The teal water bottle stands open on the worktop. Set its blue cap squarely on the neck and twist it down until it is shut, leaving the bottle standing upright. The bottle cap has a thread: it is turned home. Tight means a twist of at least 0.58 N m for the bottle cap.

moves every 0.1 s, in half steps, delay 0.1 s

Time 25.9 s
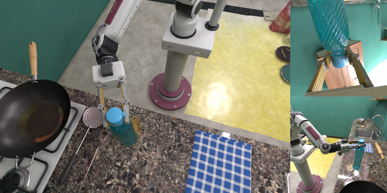C563 R472605284513503401599500513045

R498528501506556498500
R498528501506552498500
R498528501506548498500
R498528501506546498500
R498528501506544498500
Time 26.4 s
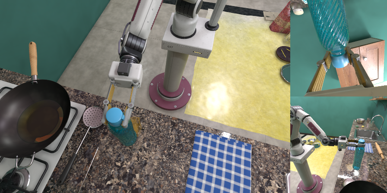C563 R472605284478502402598500478045

R500528500506544498500
R501528502505544496500
R500528500505544496500
R498528501505544496500
R498528501505546496500
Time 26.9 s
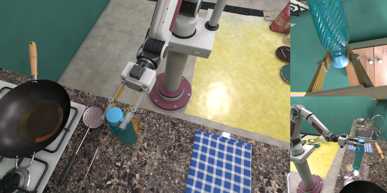C563 R472605284452502413587500452045

R500528500505548496500
R500528500505548496500
R500528500505552496500
R499528502503556495500
R501528502503560495500
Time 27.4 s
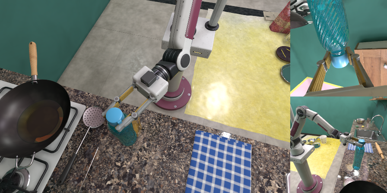C563 R471606284427503432568500427045

R501528502503562495500
R501528502503564495500
R501528502503562495500
R501528502503556495500
R502524501503544495500
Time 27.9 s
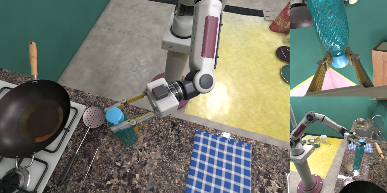C563 R471606284406503467533500406045

R502512501
R500506500500514494540
R500504500501504496540
R500504500501502496540
R500504500501500496540
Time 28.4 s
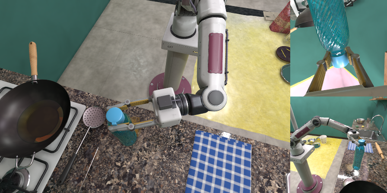C563 R471606284402504482518500402051

R500500500499500498531
hold
hold
hold
hold
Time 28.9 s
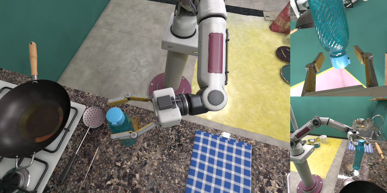C563 R471606284402505482518500402092

hold
R500498500500492500500
R500498500500482500500
R500498500500466500500
R499498498500454500500
R500498500500444500500
R502500499499438498500
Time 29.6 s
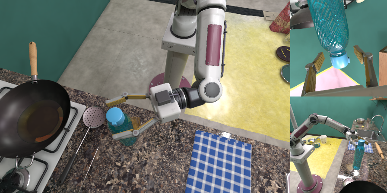C563 R471606284407504465535500406092

R502502501501434498500
R502504501501438498500
R502504501501442498500
R502504499502446499500
R502502499502450499500
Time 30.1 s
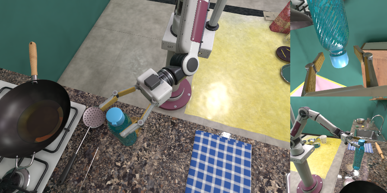C563 R471605284428504430570499428092

R502502499502454499500
R502502499502456499500
R502500499500458500500
R502500499500458500500
R502500501500458500500
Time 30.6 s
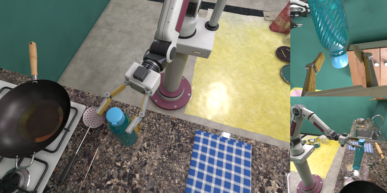C563 R472606284452505412588500452092

R502500501502458499500
R502500499502456499500
R502500499500456500500
R502502499500454500500
R502502499500450500500
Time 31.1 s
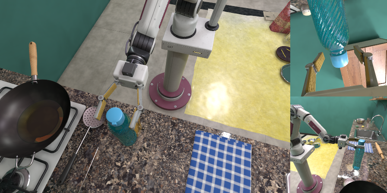C563 R472605284478505403598500478092

R502502501500446500500
R502502501500444500500
R502502501500442500500
R502502501500438500500
R502502501500436500500
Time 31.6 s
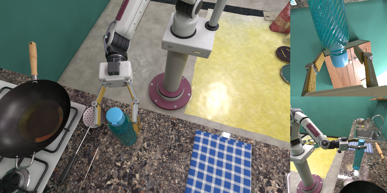C563 R472605283514504401599500514092

R501504504502440499500
R501504504502446499500
R501504504500458500500
hold
hold
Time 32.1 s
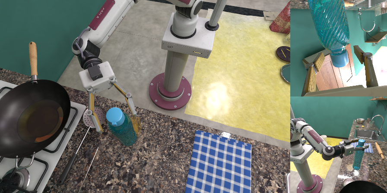C563 R472605284548505412588500548092

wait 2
R500500500500500500500
hold
R500500500500500500460
R500500500500500500460
R500500500500500500460
hold
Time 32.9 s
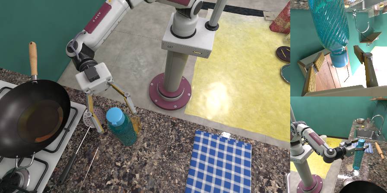C563 R472605284551505414586500551092

hold
R500500500500500500460
R500500500500500500460
R500500500500500500460
R500500500500500500460
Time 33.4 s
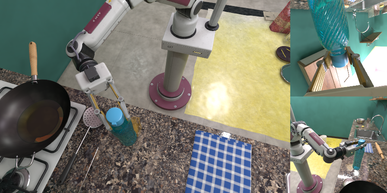C563 R472605284551505414586500551045

R500500500500500500490
R500500500500500500490
R500508500500502500490
R501518502500504500500
R500524500500512500500
R500528500500522500500
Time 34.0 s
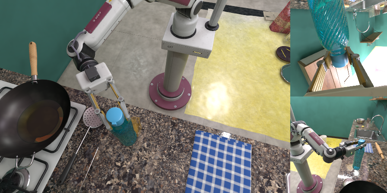C563 R472605284549504413587500549045

R499528498502536499500
R499528498502550501500
R499528498504558501500
R500528500504562501500
R498528501504560501500
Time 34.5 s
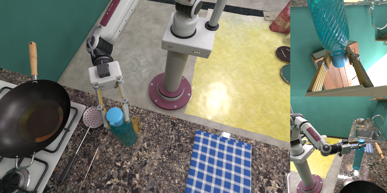C563 R472606284520503402598500520045

R498528501506560500500
R498528501506556500500
R498530501506554498500
R498530501506552498500
R500530500506548498500
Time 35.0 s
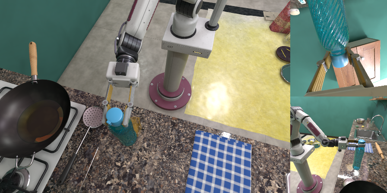C563 R472606284483502401599500483045

R500530500506546498500
R501530502506544498500
R499530502506544498500
R499530502505544496500
R501530502505544496500
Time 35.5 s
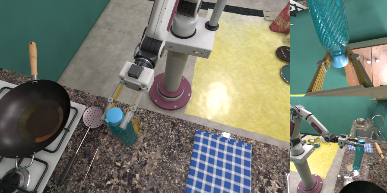C563 R472606284455502411590500455045

R500530500505544496500
R500530500505546496500
R501530502505548496500
R499530502505552496500
R499530502505554494500
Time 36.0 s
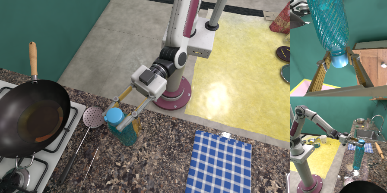C563 R472606284430502428572500430045

R501530502505558494500
R501530502503560495500
R501530502503564495500
R501530502503564495500
R501530502503558495500
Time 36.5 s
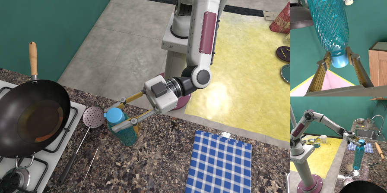C563 R471606284408503461539500408045

R501528502503548495500
R501518502502532493500
R501508502502518493540
R501506502502508493540
R501506502501502496540
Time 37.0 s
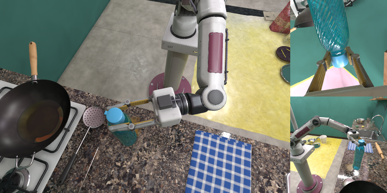C563 R471606284402504481519500402045

R502506501501502498540
R501506502501500498540
R500500500499500498529
hold
R500500500500500500500
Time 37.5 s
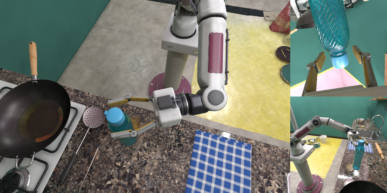C563 R471607284402505482518500402091

hold
hold
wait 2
R500498500500492500500
R498494499500482500500
R498490499500468500500
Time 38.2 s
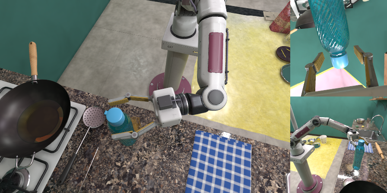C563 R471606284402505478522500402092

R498488499500454500500
R499488498499442498500
R501486498501434498500
R501488498503432495500
R502490499505434494500
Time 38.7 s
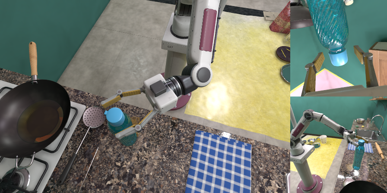C563 R471603284417505445555500416092

R502492499504440493500
R502494501507446494500
R504494499507452494500
R502494499508456493500
R502494499508460493500
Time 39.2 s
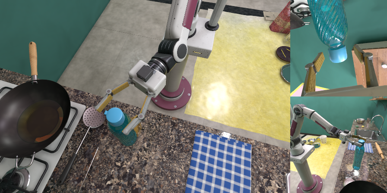C563 R472602283442510419581500441092

R500494500509464495500
R502496499507468496500
R500496500508470498500
R502496499508472498500
R502496499510474497500
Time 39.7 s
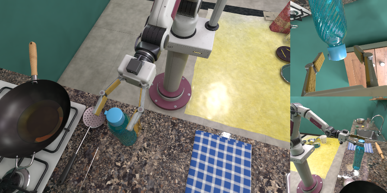C563 R472601283461515409592500460092

R502496499510476497500
R500496500510476497500
R500496500510476497500
R500498500510476497500
R502498499510476497500
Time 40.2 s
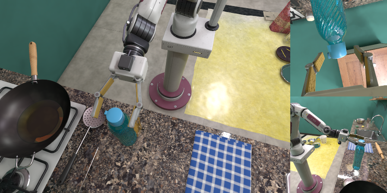C563 R472599283476521405597500476092

R502498499511476497500
R504496499511474497500
R502496499514474498500
R502498499516472499500
R502498501521468500500
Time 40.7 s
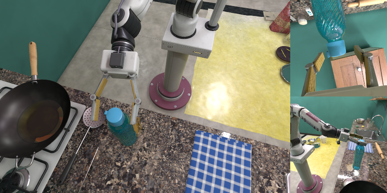C563 R472598283493529405600500492092

R502498501523466499500
R502496501525464501500
R501498502528464502500
R501498502528464504500
R499500502529466506500
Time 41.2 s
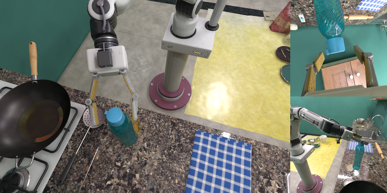C563 R473597283514544412599500516092

R499500504527468506500
R499500504525474505500
R499500504518480505500
R501500502511488503500
R500500500
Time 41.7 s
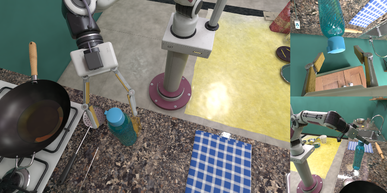C563 R473597283526558423595500532092

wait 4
R500500500500500500460
R500500500500500500460
R500500500500500500460
hold
hold
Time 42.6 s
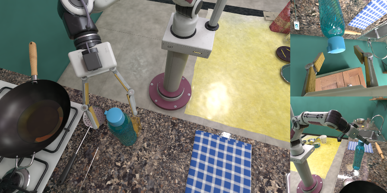C563 R473597283527559424594500533088

R500500500500500500460
R500500500500500500460
R500500500500500500460
R500500500500500500460
R500500500500500500460
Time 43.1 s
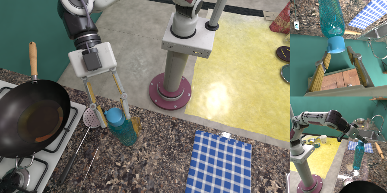C563 R473597283527559424594500533044

R500500500500500500490
R500500500500500500490
R500508500500500500490
R499526498
R499542498500502500500
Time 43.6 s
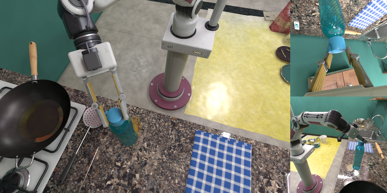C563 R473597283527559424594500533043

R501556496500504500500
R498564494502510499500
R498564492504516501500
R498564492506516500500
hold
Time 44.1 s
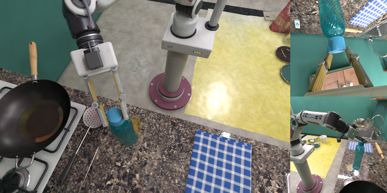C563 R473597283524556420596501529043

R500564494
hold
hold
hold
R500566492508504500500
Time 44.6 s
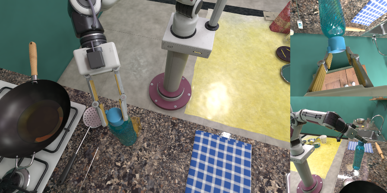C563 R472597283521555420597501526043

R498570492508508500500
R498570492508514500500
R498570492510518499500
R498570492510516499500
hold
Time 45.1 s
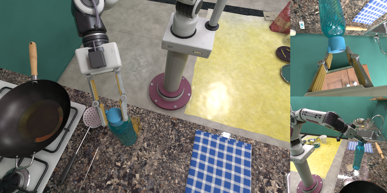C563 R472597283516555418598501520043

hold
hold
hold
R498572494510506499500
R498572494510508499500
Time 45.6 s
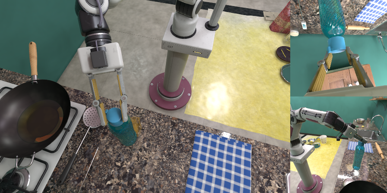C563 R472597283514555418598501518043

R498574494510512499500
R498572494510514499500
R498572494510514499500
hold
hold
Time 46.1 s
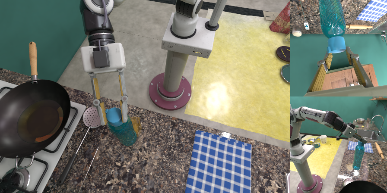C563 R472597283509555417599502512043

R498572494
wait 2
R498574494510504497500
R498574492510506497500
R498574492510512497500
R498574492510516497500
hold
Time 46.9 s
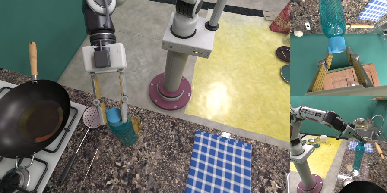C563 R472597283507555417600502510043

R498574494
hold
hold
hold
R499558496511502497500
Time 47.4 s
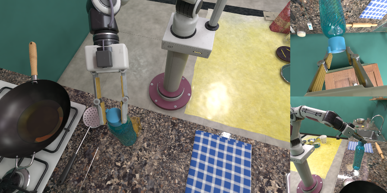C563 R472597283504555417600502506043

R499540498511500497500
R500522500
R501506502510500497540
R501504502507500496540
R501502502505500496540
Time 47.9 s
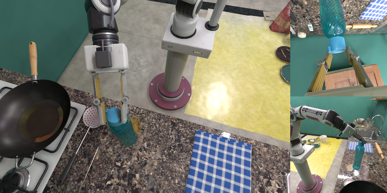C563 R472597283504558418600501506043

R501502502503500497540
R500498500501500498540
R500500500500500500518
hold
hold
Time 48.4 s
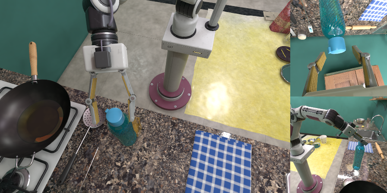C563 R472598283505559419600500506089

R501498502
R500486515
R499472530
R495452554
R495436573
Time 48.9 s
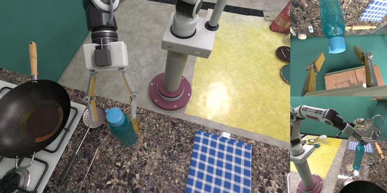C563 R472595286505559419600500506092

R495426587
R496422591
R495432581
R496446564
R498466540
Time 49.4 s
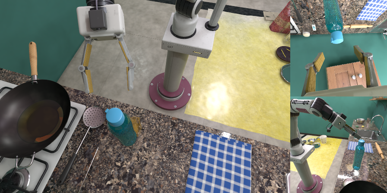C563 R471582302505558419600500506092

hold
hold
hold
hold
hold
